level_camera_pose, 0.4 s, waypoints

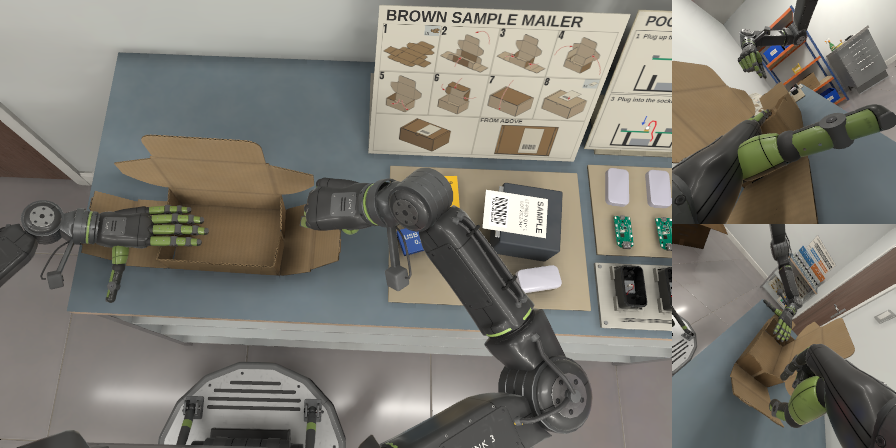R -14 825 267, -8 98 18, -99 -9 6, 18, tips 15 23 124, 15 70 125, 7 43 74, -10 41 66, -22 39 59. L -322 1007 276, 52 85 -3, -85 52 -3, 96, tips 122 -1 36, 26 -145 94, 5 -153 102, -17 -144 97, -38 -123 85. Base. Camera 1014, 0 95 31, 100 0 0
R496706317492598518401491506018t500500500i500500500m500500500r500500500l500500500 L420752319552585497415552497096t500500500i500500500m500500500r500500500l500500500 B500500500

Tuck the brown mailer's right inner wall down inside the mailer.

R518703316487599503401487507019i501499500 L419753319551586496414551496096t500502499i500500501r500499500l498502502
